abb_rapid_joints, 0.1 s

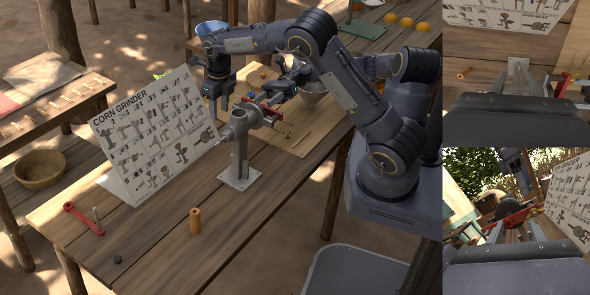R joints 66 101 78 108 140 -31 -57, 479 -32 1012, 26 97 -1, 90 -25 -35, 53. L joints -18 47 -6 72 -16 67 7, 568 107 1044, 0 0 -100, -25 -97 0, 43. Torso joints 597. Base. Camera 93 1148 1856, 32 -70 -64, -91 -41 -1
T_ROB_R: MoveAbsJ [66.0,101.4,77.8,107.7,140.1,-31.3,-57.3], vmax, fine, tool0;
T_ROB_R: g_MoveTo 53.3;
T_ROB_L: MoveAbsJ [-17.8,46.9,-5.9,71.9,-16.5,66.8,6.6], vmax, fine, tool0;
T_ROB_L: g_MoveTo 43.4;
Set_torso [597.3];
Set_base [0.0,0.0,0.0];

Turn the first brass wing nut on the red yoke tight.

T_ROB_R: MoveAbsJ [66.0,101.5,78.1,108.1,140.2,-31.6,-57.6], vmax, fine, tool0;
T_ROB_R: g_MoveTo 51.7;
T_ROB_L: MoveAbsJ [-17.8,46.8,-5.9,72.1,-16.5,66.6,6.6], vmax, fine, tool0;
Set_base [-0.1,0.0,0.0];
